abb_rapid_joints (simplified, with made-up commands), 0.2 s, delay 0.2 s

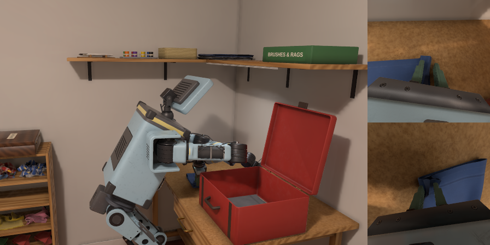R joints 118 15 -107 126 -109 64 -61, 317 25 32, 2 25 -97, 7 97 25, 24. L joints 103 -15 -88 34 46 -44 45, 726 -128 34, 66 -25 -71, -35 -94 1, 24. Torso joints 373. Base. Camera -266 -1648 767, 28 94 -21, 96 -28 2
T_ROB_R: MoveAbsJ [118.4,15.5,-106.9,126.4,-108.7,64.4,-61.0], v10, fine, tool0;
T_ROB_R: g_MoveTo 24.4;
T_ROB_L: MoveAbsJ [103.3,-15.0,-87.5,34.2,45.7,-43.7,44.6], v10, fine, tool0;
T_ROB_L: g_MoveTo 24.0;
Set_torso [373.1];
Set_base [0.0,0.0,0.0];

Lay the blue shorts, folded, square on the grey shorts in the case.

T_ROB_R: MoveAbsJ [121.6,16.5,-105.0,128.2,-104.7,64.8,-61.3], v150, fine, tool0;
T_ROB_R: g_MoveTo 30.4;
T_ROB_L: MoveAbsJ [105.3,-12.9,-86.7,39.1,45.9,-47.1,45.7], v150, fine, tool0;
T_ROB_L: g_MoveTo 30.0;
Set_base [0.1,0.0,0.0];
